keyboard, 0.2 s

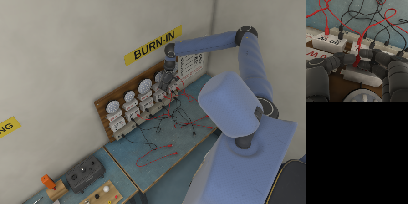R 3 1149 1212, -13 98 18, -59 7 -81, 5, tips 0 -14 158, 15 13 159, -15 13 161. Base. Camera 1424, -6 73 68, 100 8 0

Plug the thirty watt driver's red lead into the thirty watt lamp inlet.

> z5 thumb 0 -19 7 index 0 16 5 middle 0 18 6
